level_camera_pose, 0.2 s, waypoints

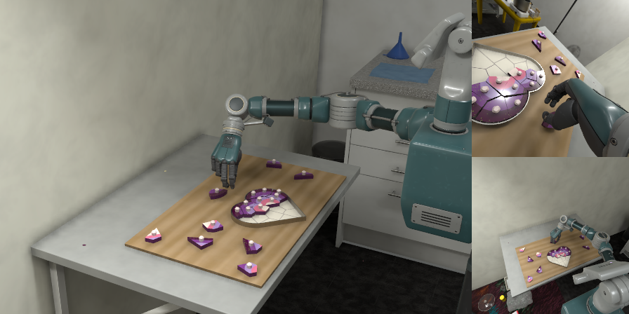R 1 786 1583, 1 100 0, -29 1 -96, 16, tips 15 32 124, 24 63 125, 6 63 125, -10 40 66, -22 39 59. Base. Camera 849, 1 41 91, 100 -2 0
R500696646501600500471501404016t500500500i500500500m500500500r500500500l500500500 B500500500

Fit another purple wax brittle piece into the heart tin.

R491698649500600501451501413015t500501500i500499500m500499500r499500500l501500500
